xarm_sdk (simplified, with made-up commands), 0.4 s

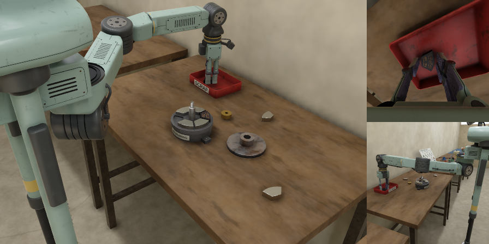R 832 253 791, 3 6 -100, -43 -90 -7, 40. Base. Camera 6 -694 1404, 50 67 -55, 81 -59 0
arm.set_servo_cartesian([831.8, 253.3, 791.2, -176.0, 0.1, -25.4])
arm.set_gripper_position(286)
base.move(0.0, 0.0, 0.0)

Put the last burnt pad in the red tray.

arm.set_servo_cartesian([828.5, 249.6, 821.8, -176.1, 0.0, -23.9])
arm.set_gripper_position(243)
base.move(-0.1, 0.0, 0.0)
